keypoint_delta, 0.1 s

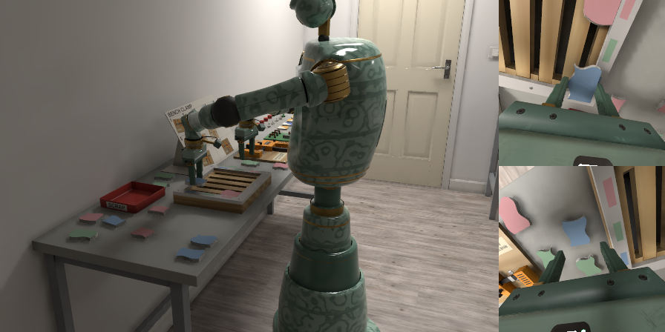R -18 616 1898, 0 100 2, -52 2 -85, 67. L -202 618 1626, 0 100 0, -32 0 -95, 50. Base. Camera 708, 0 33 94, 100 1 0

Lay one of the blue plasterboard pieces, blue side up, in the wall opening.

R519516502501501501501501501 L499509506499500508496501488 B500500500
